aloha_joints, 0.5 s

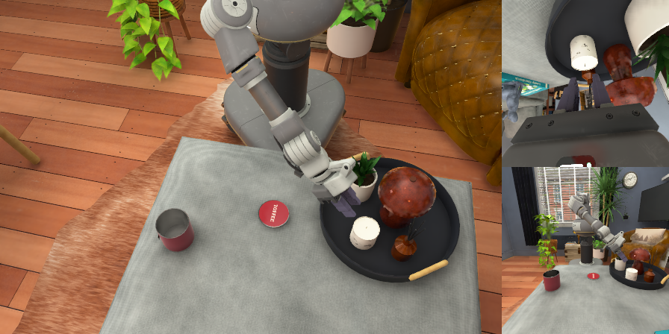R joints -32 105 53 67 -47 17 -56, 206 592 144, -34 55 -77, -85 -53 0, 28. Torso joints 39. Camera 655 930 1087, -26 -51 -82, -85 52 -5
[-0.557, 1.832, 0.932, 1.166, -0.824, 0.290, -0.984, 0.29, 0.039]

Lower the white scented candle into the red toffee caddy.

[-0.668, 1.962, 1.034, 0.934, -0.809, 0.366, -1.081, 0.87, 0.039]
